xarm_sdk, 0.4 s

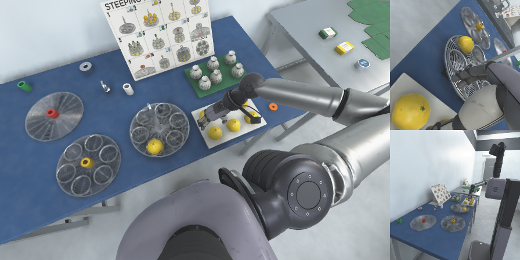R 312 -191 88, 1 0 -100, 16 99 0, 69, tips 12 -2 105, 20 80 105, 5 80 105, -8 34 55. Base. Head -24 67. Camera 103 -26 644, 36 -16 -92, -41 -91 0
arm.set_servo_cartesian([312.0, -190.7, 88.0, -179.9, 0.6, 170.5])
arm.set_gripper_position(730)
arm.move_thumb(12.5, -1.6, 104.5)
arm.move_index(20.0, 80.3, 105.3)
arm.move_middle(5.3, 80.2, 105.4)
arm.move_ring(-8.4, 33.6, 55.1)
base.move(0.0, 0.0, 0.0)
head.move(-23.9, 67.1)

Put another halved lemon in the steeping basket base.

arm.set_servo_cartesian([298.8, -283.3, 85.6, -179.7, 0.0, 170.6])
arm.set_gripper_position(727)
arm.move_thumb(12.6, -1.5, 104.6)
arm.move_index(20.0, 79.8, 105.2)
arm.move_middle(5.2, 79.8, 105.4)
arm.move_ring(-8.4, 33.6, 54.3)
base.move(-0.1, 0.0, 0.0)
